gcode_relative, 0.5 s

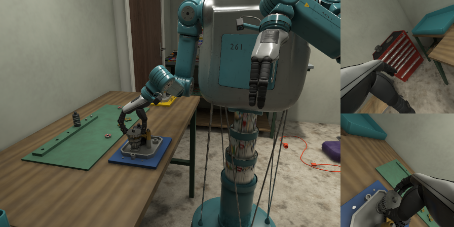R 353 -352 98, 1 -2 -100, 26 -97 2, 50, tips 14 14 124, 24 79 126, 6 79 125. L 468 66 316, 0 0 -100, -100 0 0, 96, tips 15 12 123, 21 -106 124, 4 -106 125. Base. Camera 1014 95 471, -85 -38 -37, -40 91 -2

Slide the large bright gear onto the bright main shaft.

T1 G91 G1 X0.2 Y-0.1 Z3.3 A0.0 B0.0 C0.5 S53.0
T1 M100 (thumb) -0.1 -13.3 1.0
T1 M100 (index) 1.0 7.4 0.3
T1 M100 (middle) 0.0 7.4 1.1
